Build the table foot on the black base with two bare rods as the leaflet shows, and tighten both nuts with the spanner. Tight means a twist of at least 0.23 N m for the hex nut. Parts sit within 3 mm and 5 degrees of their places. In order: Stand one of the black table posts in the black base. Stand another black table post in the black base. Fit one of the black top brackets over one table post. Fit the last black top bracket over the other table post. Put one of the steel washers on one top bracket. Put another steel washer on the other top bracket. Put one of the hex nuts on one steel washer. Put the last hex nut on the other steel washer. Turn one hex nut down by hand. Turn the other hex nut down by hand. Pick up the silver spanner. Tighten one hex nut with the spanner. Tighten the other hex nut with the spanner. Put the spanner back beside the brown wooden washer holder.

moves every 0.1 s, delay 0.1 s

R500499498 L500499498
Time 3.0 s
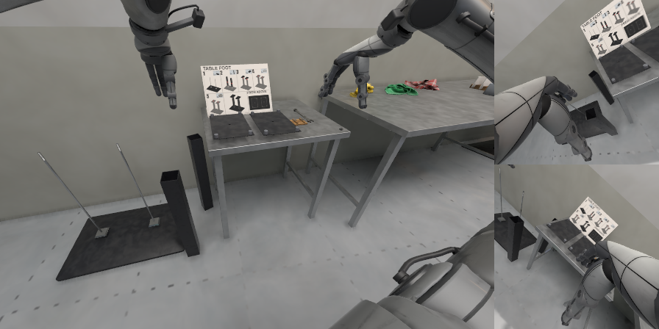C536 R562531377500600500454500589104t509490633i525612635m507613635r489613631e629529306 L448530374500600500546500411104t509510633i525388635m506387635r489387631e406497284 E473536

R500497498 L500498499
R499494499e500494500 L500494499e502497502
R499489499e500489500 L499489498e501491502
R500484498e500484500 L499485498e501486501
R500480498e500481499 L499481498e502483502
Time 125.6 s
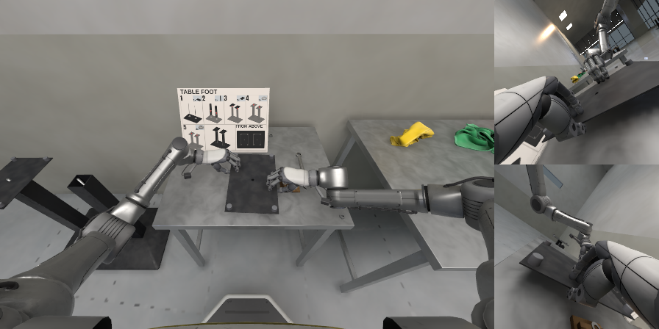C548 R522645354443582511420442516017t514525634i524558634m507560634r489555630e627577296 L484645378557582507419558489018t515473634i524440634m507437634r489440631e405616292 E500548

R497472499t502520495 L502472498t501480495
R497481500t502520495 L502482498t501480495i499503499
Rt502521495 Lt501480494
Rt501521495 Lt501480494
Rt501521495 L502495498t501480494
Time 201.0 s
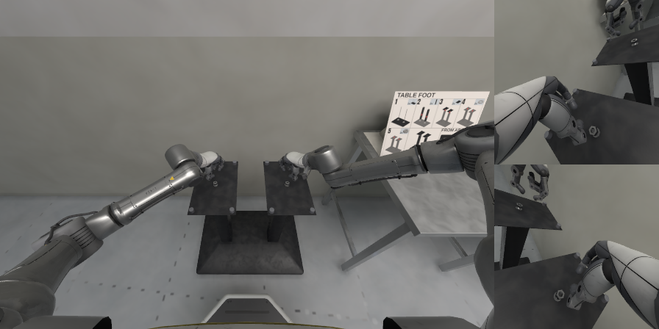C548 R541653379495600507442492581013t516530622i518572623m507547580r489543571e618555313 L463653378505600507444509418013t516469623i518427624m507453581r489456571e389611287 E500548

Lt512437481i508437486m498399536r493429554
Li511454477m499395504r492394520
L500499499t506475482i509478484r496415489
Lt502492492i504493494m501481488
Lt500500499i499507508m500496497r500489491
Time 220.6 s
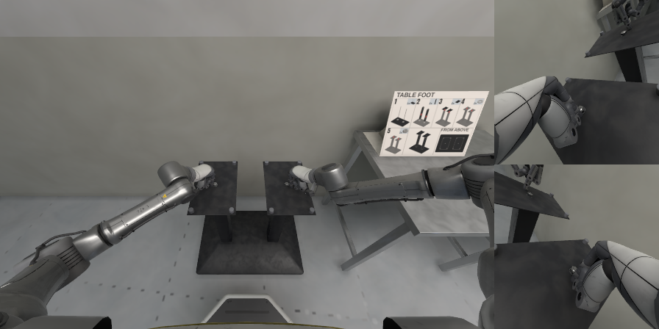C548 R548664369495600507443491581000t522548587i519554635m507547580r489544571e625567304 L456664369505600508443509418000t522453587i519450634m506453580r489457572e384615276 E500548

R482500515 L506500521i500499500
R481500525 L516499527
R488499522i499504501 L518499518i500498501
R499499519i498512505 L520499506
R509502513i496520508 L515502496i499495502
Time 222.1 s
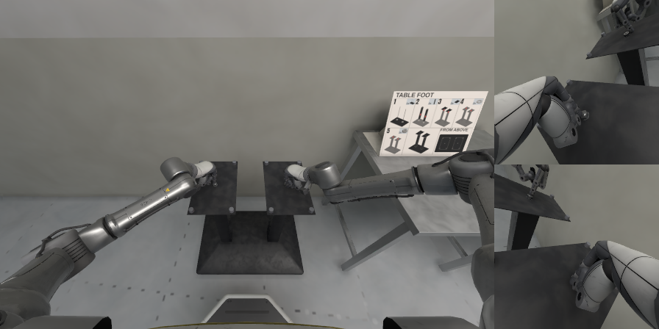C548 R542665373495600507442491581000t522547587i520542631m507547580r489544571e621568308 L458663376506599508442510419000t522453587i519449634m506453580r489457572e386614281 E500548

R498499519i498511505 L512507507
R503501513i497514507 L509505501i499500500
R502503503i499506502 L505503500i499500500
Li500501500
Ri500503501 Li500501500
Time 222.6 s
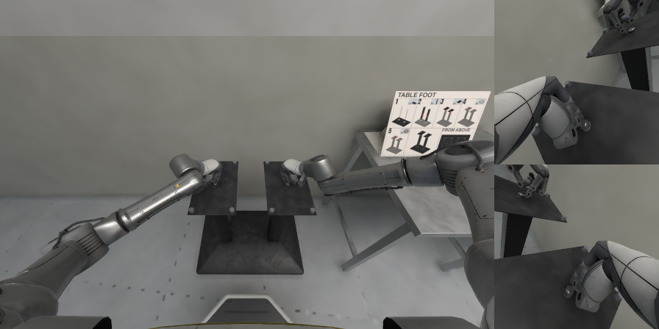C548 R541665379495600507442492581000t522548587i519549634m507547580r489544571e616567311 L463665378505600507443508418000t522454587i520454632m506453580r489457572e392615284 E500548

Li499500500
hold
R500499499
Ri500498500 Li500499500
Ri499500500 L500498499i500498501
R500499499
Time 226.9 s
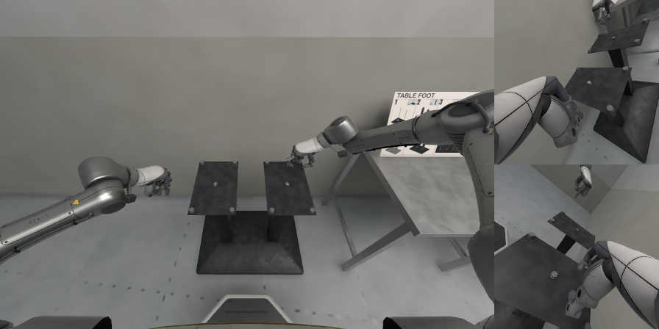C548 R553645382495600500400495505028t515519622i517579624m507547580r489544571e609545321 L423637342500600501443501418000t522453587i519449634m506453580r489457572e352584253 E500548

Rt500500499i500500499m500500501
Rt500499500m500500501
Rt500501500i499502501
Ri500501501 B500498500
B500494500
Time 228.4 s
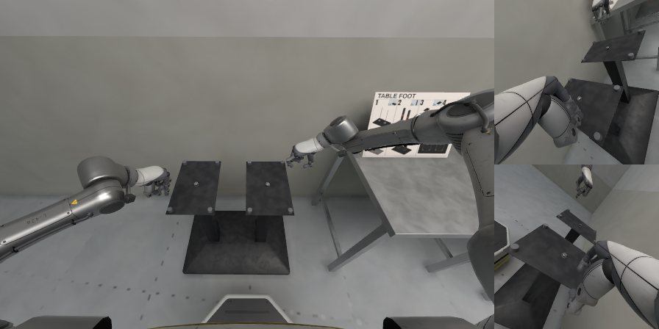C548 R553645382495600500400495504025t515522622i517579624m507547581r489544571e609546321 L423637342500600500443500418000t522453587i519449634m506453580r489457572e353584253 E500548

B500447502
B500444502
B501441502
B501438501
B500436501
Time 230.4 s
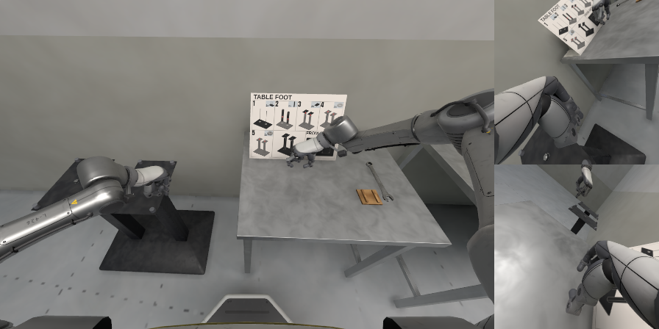C548 R553645382495600500400495504025t515522622i517579624m507547581r489544571e609546321 L423637342500600500443500418000t522453587i519449634m506453580r489457572e352584253 E500548

B501432502
B501434502
B500437502
B500440502
B500443502
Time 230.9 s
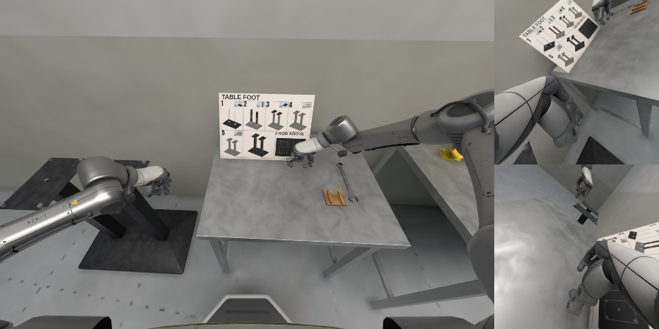C548 R553645382495600500400495504025t515522622i517579624m507547581r489544571e609546320 L423637342500600500443500418000t522453587i519449634m506453580r489457572e352584253 E500548

B500445501
B500449501
B500452502
B500456502
B500460501
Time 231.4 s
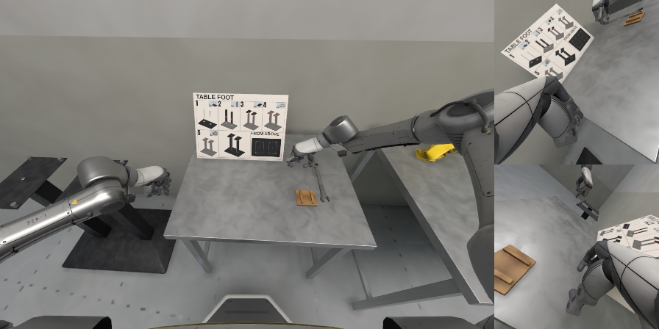C548 R553645382495600500400495504025t515522622i517579624m507547581r489544571e609546321 L423636342500600500443500418000t522453587i519449634m506453580r489457572e352584253 E500548

B500464501
B500469501
B500473501
B500477500
B500481500
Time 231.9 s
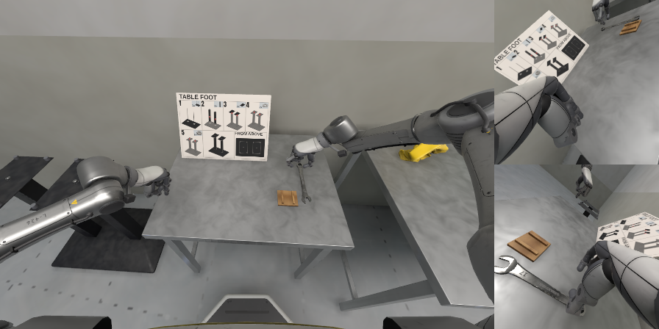C548 R553645382495600500400495504025t515522622i517579624m507547581r489544571e609546321 L423636342500600500443500418000t522453587i519449634m506453580r489457572e352584253 E500548

B500486501
B500491501
hold
hold
hold
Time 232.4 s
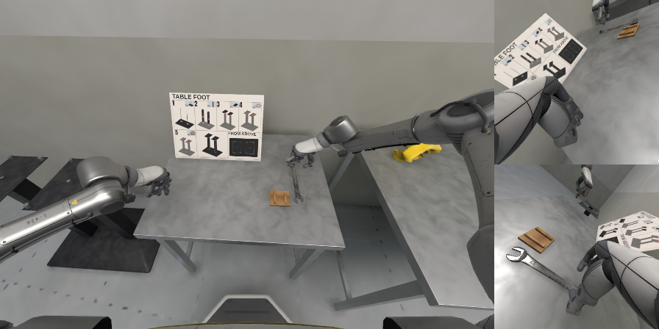C548 R553645382495600500400495504025t515522622i517579624m507547581r489544571e608546321 L423636342500600500443500418000t522453587i519449634m506453580r489457572e352584253 E500548

hold
hold
R500506510
R499512521500499500500
R498516526
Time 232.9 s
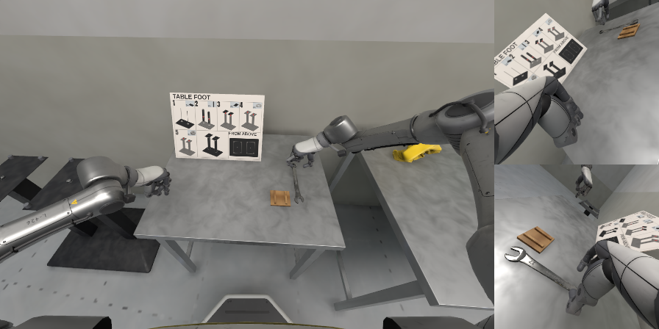C548 R553646384495600500400495504025t515522622i517579624m507547581r489544571e607547322 L423636342500600500443500418000t522453587i519449634m506453580r489457572e352584254 E500548

R499517524
R499518516
R500517507
R501513501
R501508499
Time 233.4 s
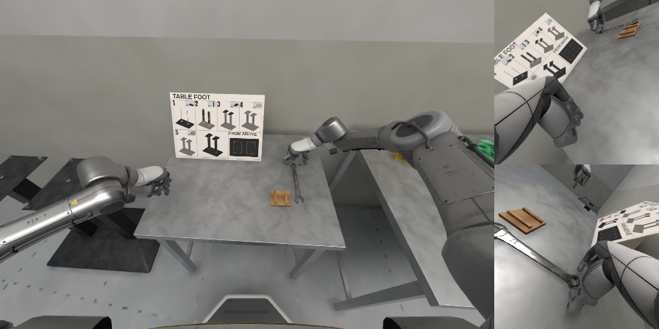C548 R552656394494600499400495503025t515522622i517579624m507547581r489544571e596562326 L423637342500600500443500418000t522453587i519449634m506453580r489457572e352584253 E500548

hold
R500503498
hold
hold
Rt500503501i500496500
Rt501504501i501495500
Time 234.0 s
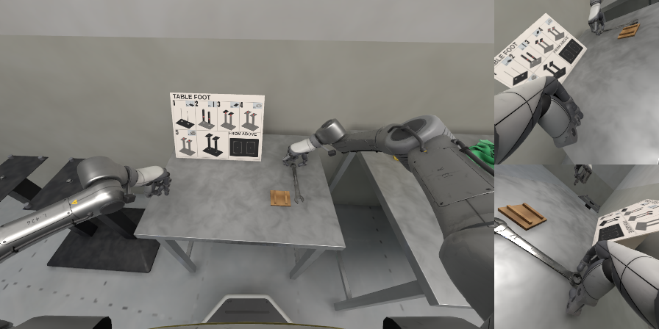C548 R552657395495600500400495503025t515522621i517579624m507547581r489544571e595563326 L423637342500600500443500418000t522453587i519449634m506453580r489457572e352584254 E500548

Ri501495500
Rt501504501i501495500
Rt500504501i500495500
Rt500504501i500495500
Rt500504501i500495500
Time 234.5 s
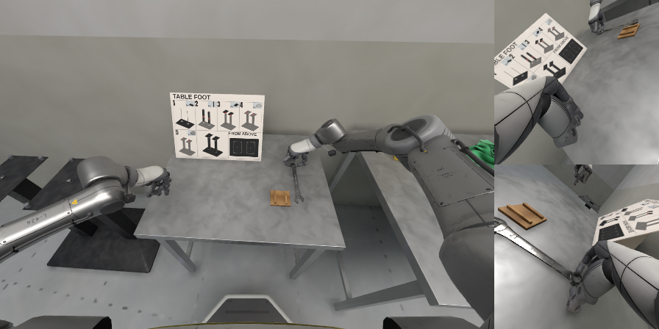C548 R552657395495600500400495503017t516526621i518572624m507547581r489544571e595563326 L423637342500600500443500418000t522453587i519449634m506453580r489457572e352584254 E500548

Rt501504501i501495500
Rt501504501i501495500
Rt500500501i500499499
Rt500507499i501493497m500500498r500500499
Rt501514496i502486493m500500496r500500497
Rt501519494i503481490r500500497
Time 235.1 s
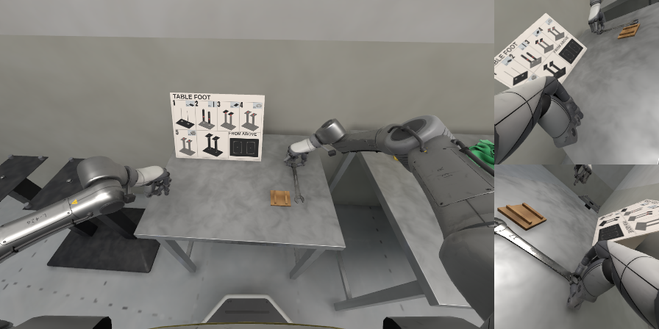C548 R552657395495600500400495503011t516530622i518567624m507547580r489544571e595563326 L423637342500600500443500418000t522453587i519449634m506453580r489457572e352584254 E500548

R500502498t501518494i503483491m500500497r500500497
Rt501519495i503483492m500500497r500500497
Rt501519495m500500497r500500497
Rt501519495m500500497r500500497
Rt501519494m500500497r500501497
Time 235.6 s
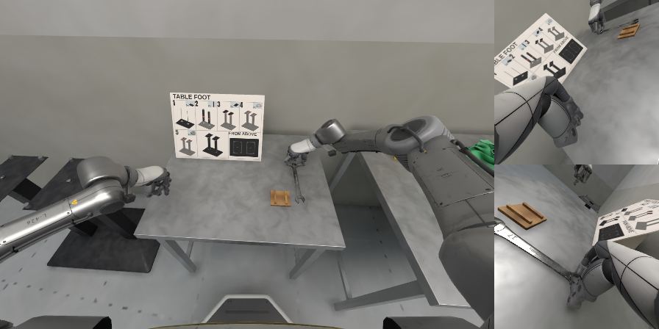C548 R552657395495600500400495503009t517531621i518566623m507547574r489544566e595563326 L423637342500600500443500418000t522453587i519449634m506453580r489457572e352584254 E500548

Rt501519494m500500497r500501497
Rt501519494m500500497r500501497
Rt501519495m500500497r500501498
Rt501519495m500501498
Rt501519494m500501498r500502499
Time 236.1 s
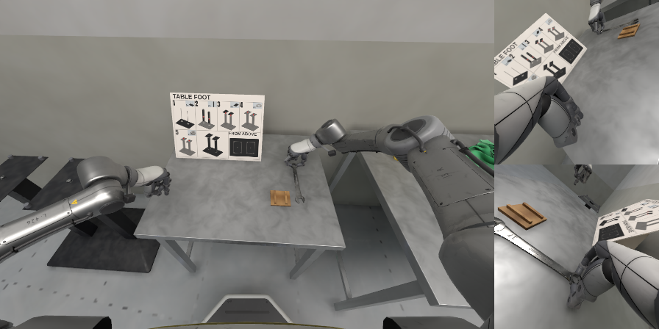C548 R552658395495600500400495503009t517531621i518566623m507547570r489545561e595563326 L423637342500600500443500418000t522453587i519449634m506453580r489457572e352584254 E500548

R501499498t501519494m500501499
R502494497500502500500t501519494
R505485496500505500500t501519494
R508474494500508501500t501519494
R512465490500512501500t501519494
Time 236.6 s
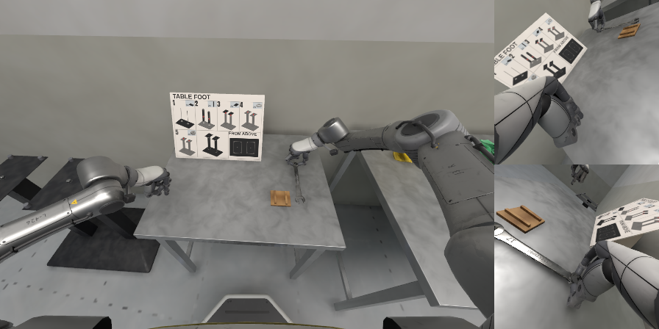C548 R554654394495600500400495508010t517531622i518566623m507548568r489547560e598560325 L423637342500600500443500418000t522453587i519449634m506453580r489457572e352584253 E500548

R517460486500515500500t501519494
R521460482500517500500t501519494
R522462478500517501500t501518494
R521463474500518501500t501518494
R517465470499518501500t501518494
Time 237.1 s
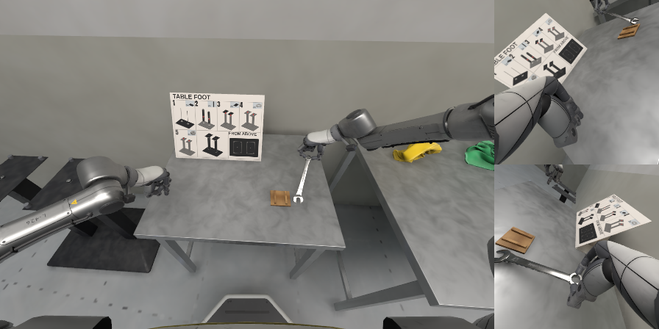C548 R564634385496600503407495537009t517532622i518566623m507548568r489547560e618538314 L423637342500600500443500418000t522453587i519449634m506453580r489457572e352584253 E500548

R511466466499518501500t501518494
R505468463499517500500t501518494
R499470461499517500500t501518493
R492473460499517500500t501518493
R487473462499515500500t501518494
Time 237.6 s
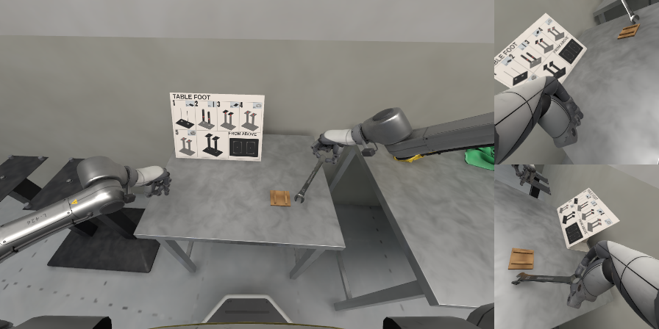C548 R567617367496600504425494566009t517532622i518566623m507548568r489547560e631518296 L423637342500600500443500418000t522453587i519449634m506453580r489457572e352584254 E500548

R484470467499513500500t501518494
R479469475499510500500t501518494e492470491
R471471485499506500500t501518494e487476501
R463480495t501518494e481485516
R456490504500500499500t501518494e478498528
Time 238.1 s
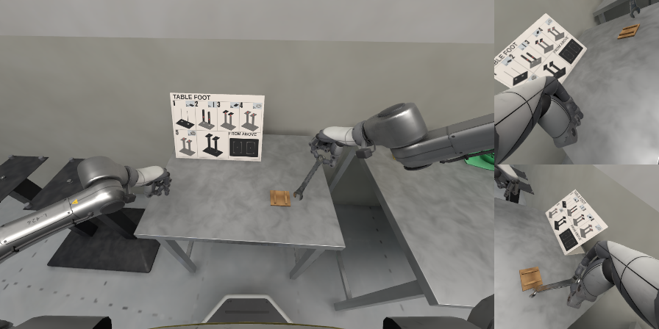C548 R555602354496600504439494579009t517532622i518566623m507548568r489547560e630502288 L423637343500600500443500418000t522453587i519449634m506453580r489457572e352584254 E500548

R453497508t501518494e479509533
R453498508t501518494e477511534
R453498507t501518494e472507534
R452498507t501518494e467502533
R452498508t501518494
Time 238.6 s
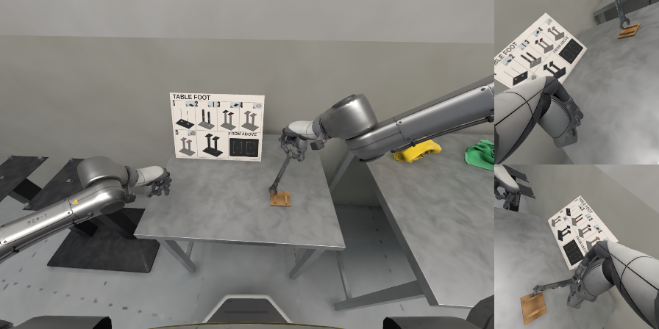C548 R530601357497600504439495579009t517532622i518566623m507548568r489547560e617502304 L423637342500600500443500418000t522453587i519449634m506453580r489457572e352584254 E500548

R452497508t501518493
R452498507t501518493
R453498508t501518493e457500524
R453498508t501518494e456498521
R454497508t501518494e456500518
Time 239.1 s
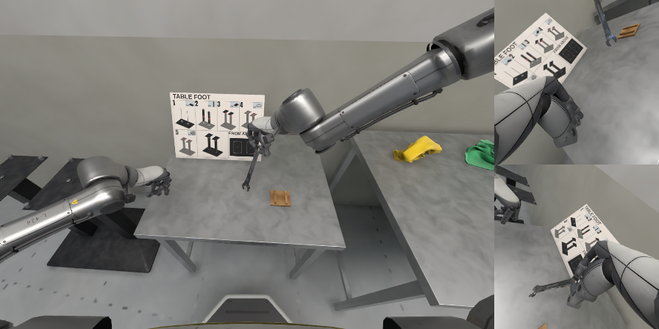C548 R504600362498600504439495579009t517532622i518566623m507548568r489547560e595502319 L423637342500600500443500418000t522453587i519449634m506453580r489457572e352584253 E500548

R454497507t501518494e456501516
R454497507t501518494e455503514
R454497507t501518493e455502511
R453497508t501518493e454502508
R453497508t501518493e453503506
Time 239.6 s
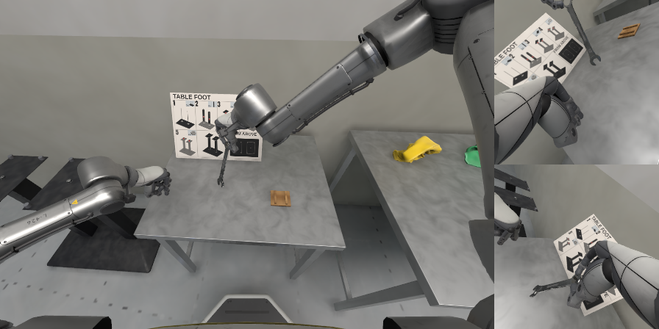C548 R478600366498600504439495579009t517532622i518566623m507548568r489547560e570501326 L423637342500600500443500418000t522453587i519449634m506453580r489457572e353584253 E500548

R454498508t501518494e453504503
R457497507t501518494e456504501
R463497506t501518494e462505500
R475497504t501518493e474504499
R489498502t501518493
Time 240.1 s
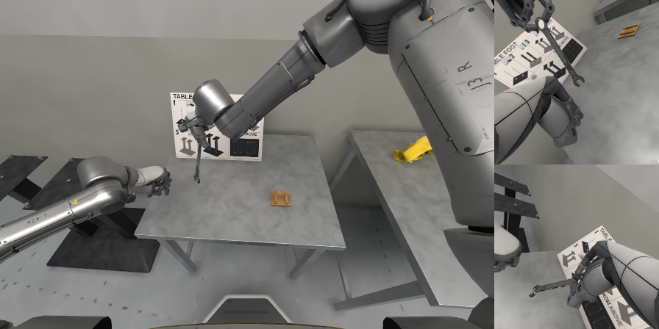C548 R455599370498600504439496579009t517532622i518566623m507548568r489547560e547502327 L423637342500600500443500418000t522453587i519449634m506453580r489457572e353584253 E500548

Rt501518493
Rt501518493
Rt501518493
Rt501518493i503483492
R501498499t501518494
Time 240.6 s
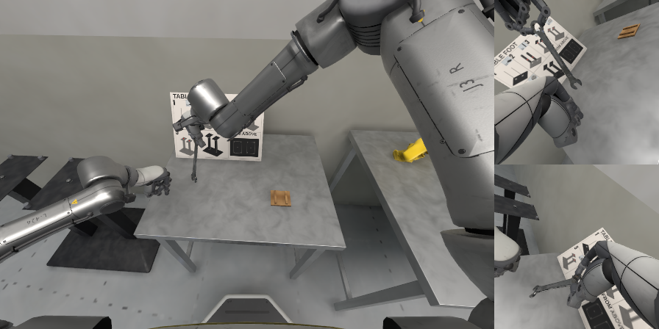C548 R454599371497600504439495579009t517532621i518566623m507548568r489547560e544502327 L423636342500600500443500418000t522453587i519449634m506453580r489457572e353584254 E500548

R502498499t501518494
Rt501518494
Rt501518493
Rt501518493
Rt501518493
Rt501518493
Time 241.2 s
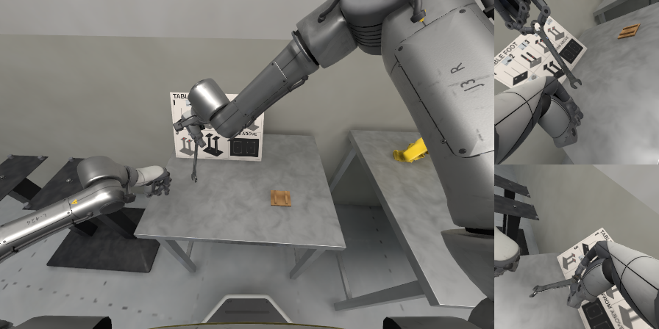C548 R454599371497600505439495579009t517532621i518566623m507548568r489547560e544502327 L423636342500600500443500418000t522453587i519449634m506453580r489457572e353584254 E500548

Rt501518493 B500502500
Rt501518493 B500506500
R501498498t501518494 B500510500
Rt501518494 B500514499
Rt501518493 B500518499
Rt501518493 B500522499
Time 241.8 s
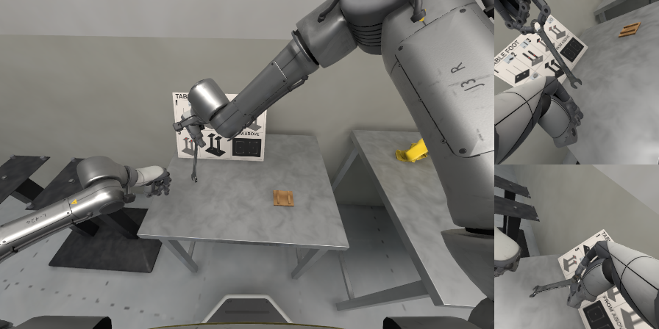C548 R454599371497600505439495579009t517532622i518566623m507548568r489547560e544502327 L423636342500600500443500418000t522453587i519449634m506453580r489457572e352584253 E500548

Rt501518493 B500526499
Rt501518493 B501530499
Rt501518493 B501534499
Rt501518493 B500537499
Rt501518493 B500541499
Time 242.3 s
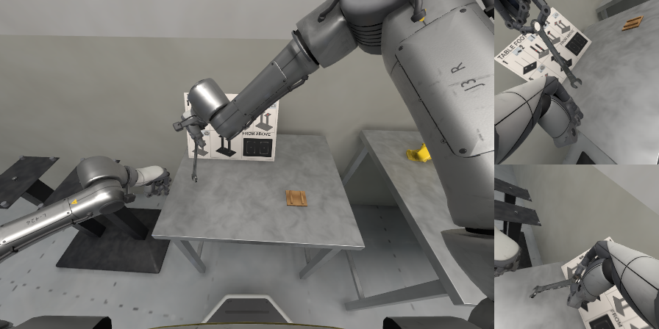C548 R454599371497600505439495579009t517532621i518566623m507548568r489547560e543502327 L423636342500600500443500418000t522453587i519449634m506453580r489457572e352584253 E500548

Rt501518493 B500544498
Rt501518493 B501547498
Rt501518493 B501550498
R501499500t501518493 B501553498
Rt501518493 B500555498
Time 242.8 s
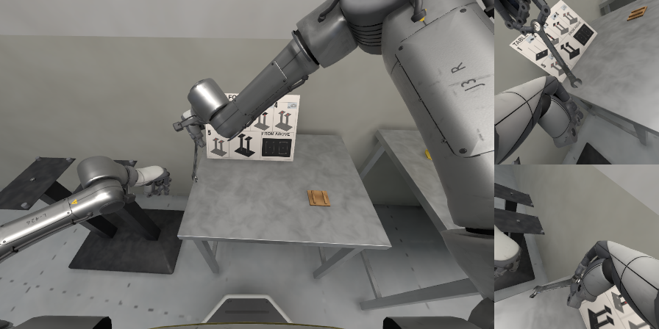C548 R454599371497600505439494579009t517532621i518566623m507548568r489547560e544502327 L423636342500600500443500418000t522453587i519449634m506453580r489457572e352584254 E500548

Rt501518493 B500558498
Rt501518493 B500560498
Rt501518493 B501562498
Rt501518493 B501564498
Rt501518493 B501565498
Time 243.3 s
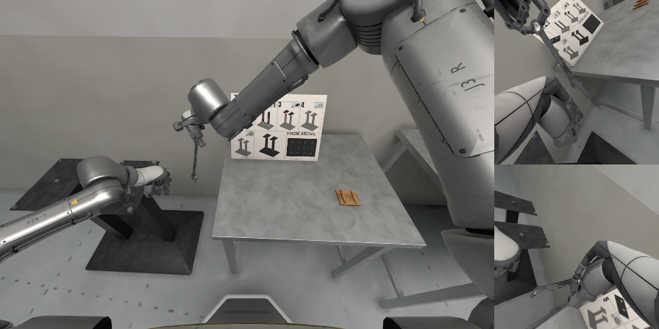C548 R454599371497600505439494579009t517532621i518566623m507548568r489547560e544502327 L423636342500600500443500418000t522453587i519449634m506453580r489457572e352584254 E500548

Rt501518493 B501566498
Rt501518493 B501567498
Rt501518493 B500568497
Rt501518493 B500568497
Rt501518493 B501569498
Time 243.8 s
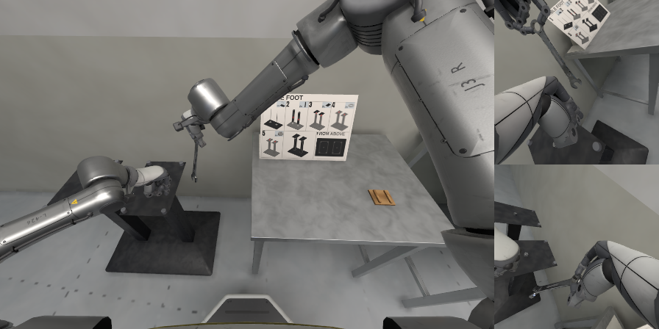C548 R454599371497600505439495579009t517532621i518566623m507548568r489547560e544502327 L423636342500600500443500418000t522453587i519449634m506453580r489457572e353584253 E500548

Rt501518493 B501569498
Rt501518493 B501568498
Rt501518493 B501568497
Rt501518493 B501567497
Rt500518493 B500566498
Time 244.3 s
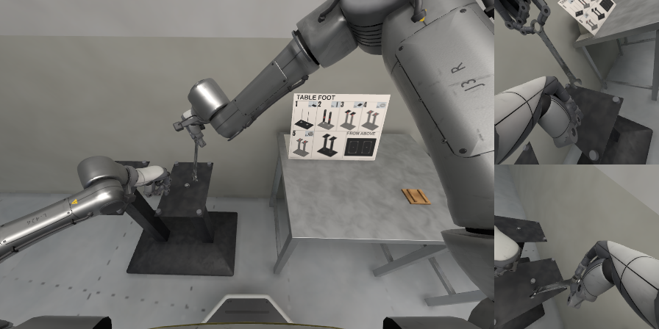C548 R454599371497600505439495579009t517532621i518566623m507548568r489547560e544502327 L423637342500600500443500418000t522453587i519449634m506453580r489457572e353584254 E500548

Rt500518493 B500564498
Rt500518493 B501562498
Rt500518493 B501561498
Rt500518493 B500559498
Rt500518493 B500557498
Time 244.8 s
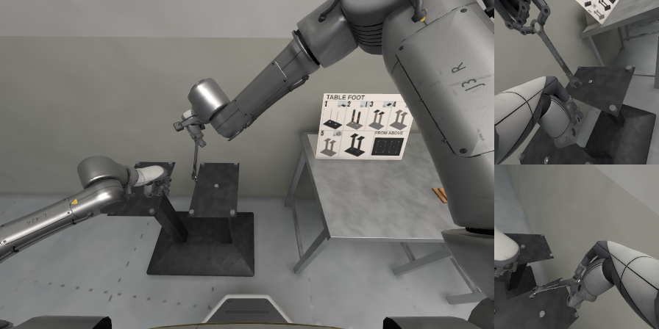C548 R454599371497600505439495579009t517532621i518566623m507548568r489547560e544502327 L424636342500600500443500418000t522453587i519449634m506453580r489457572e353584254 E500548

Rt500518493 B501555498
Rt500518493 B501551498
Rt500518493 B501549498
Rt500518493 B500546498
Rt500518493 B500543499
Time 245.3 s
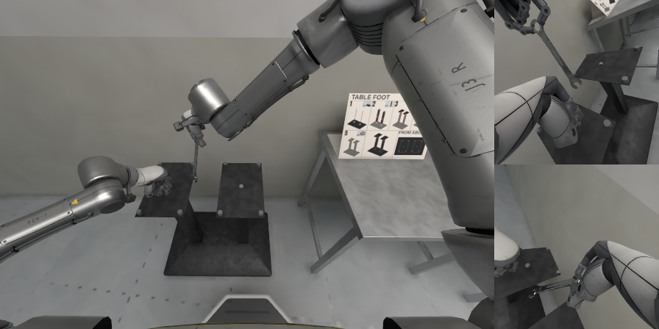C548 R454599371497600505439495579009t517532621i518566623m507548568r489547560e545502327 L424637342500600500443500418000t522453587i519449634m506453580r489457572e353584254 E500548

Rt500518493 B500539499
Rt500518493 B501535499
Rt500518493 B500532499
Rt500518493 B500528499
Rt500518493 B500524499
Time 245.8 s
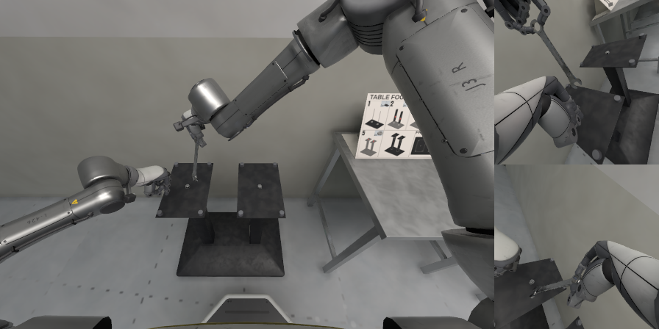C548 R454599371497600505439495579009t517532621i518566623m507548568r489547560e545502327 L424636342500600500443500418000t522453587i519449634m506453580r489457572e353584254 E500548

Rt500518493 B501521499
Rt500518493 B500517499
Rt500518493 B500512499
Rt500518493 B500508500
Rt500518493
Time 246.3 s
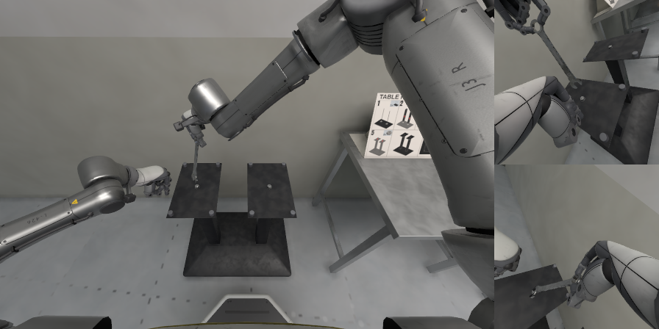C548 R454599371497600505439495579009t517532621i518566623m507548568r489547560e545502327 L424637342500600500443500418000t522453587i519449634m506453580r489457572e353584254 E500548

Rt500518493
Rt500518493
Rt500518493
Rt500519493
Rt500519493
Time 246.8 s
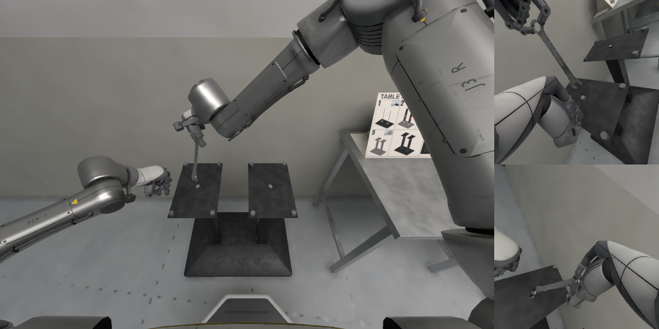C548 R454599371497600505439495579009t517532621i518566623m507548568r489547560e544502327 L423636342500600500443500418000t522453587i519449634m506453580r489457572e353584254 E500548

Rt500518493
Rt500518493
Rt500518493
Rt500519493
Rt500519493
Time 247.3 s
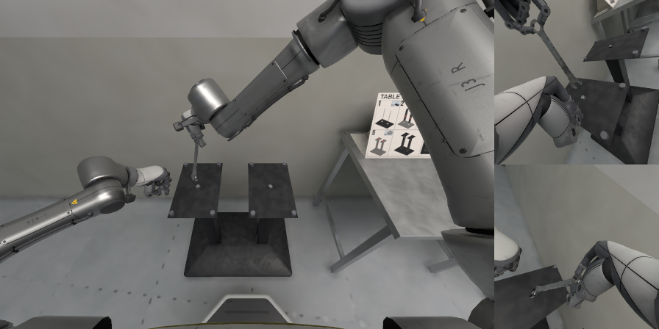C548 R454599371497600505439495579009t517532621i518566623m507548568r489547560e544502327 L423636342500600500443500418000t522453587i519449634m506453580r489457572e353584254 E500548

R501505505t500518493
R502514513t500518493
R502523521t500518493
R502529527t500519493
R502533526500500501500t500519493e492536510
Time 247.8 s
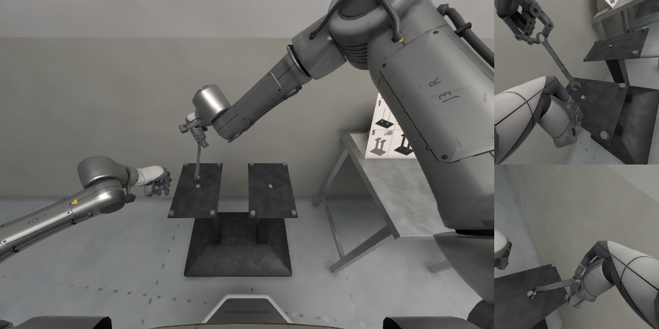C548 R454607378497600504439495579009t517532621i518566623m507548568r489547560e543508329 L423636342500600500443500418000t522453587i519449634m506453580r489457572e353584254 E500548

R503536521t500518493e494538509
R512532520t500518493
R524523522t500518493
R532519525t500519493
R532521525t500518493
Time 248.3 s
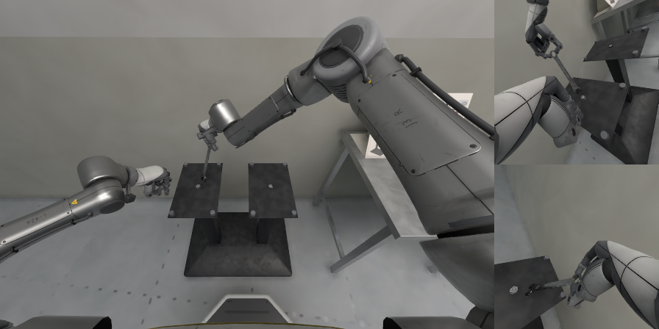C548 R461623391497600504439495579009t517532621i518566623m507548568r489547560e544524333 L424636342500600500443500418000t522453587i519449634m506453580r489457572e353584253 E500548

R530524524t500518493
R528526523t500518493
R526530521t500518493
R523533518t500518493
R520536515t500518493
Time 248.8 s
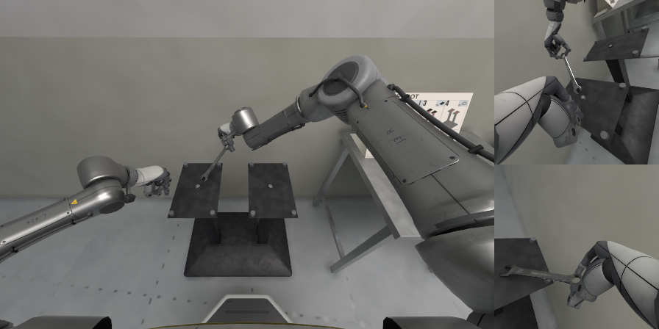C548 R475638405497600504439495579009t517532621i518566623m507548568r489547560e551538336 L423636342500600500443500418000t522453587i519449634m506453580r489457572e353584253 E500548

R517539513t500518493
R514540510t500518493
R510541507t500518493
R508535504t500518493
R505527502t500518493
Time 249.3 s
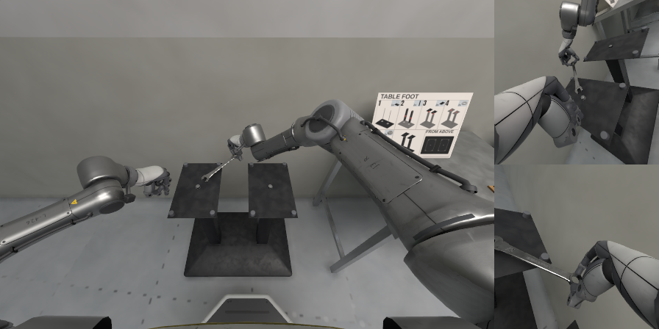C548 R483660411496600503439495579009t517532621i518566623m507548568r489547560e549558334 L423636342500600500443500418000t522453587i519449634m506453580r489457572e353584253 E500548

R503515501t500518493
R501505499t500518494
Rt500518494
Rt500518494
Rt500518493
Rt500518493
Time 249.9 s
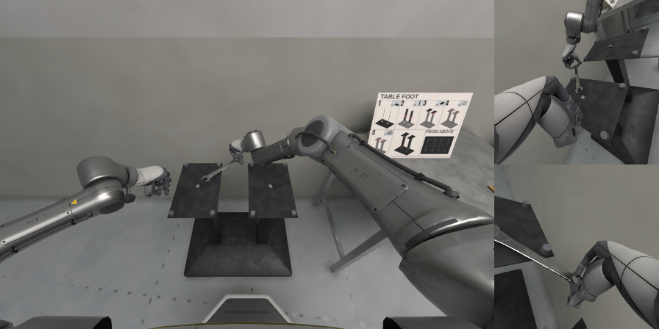C548 R483666412496600504439495579009t517532621i518566623m507548568r489547560e546567332 L423636342500600500443500418000t522453587i519449634m506453580r489457572e353584253 E500548

Rt500518493
R502498497t500518493
Rt500518494
Rt500518494
Rt500518494
Rt500518493
R500500495t500518493
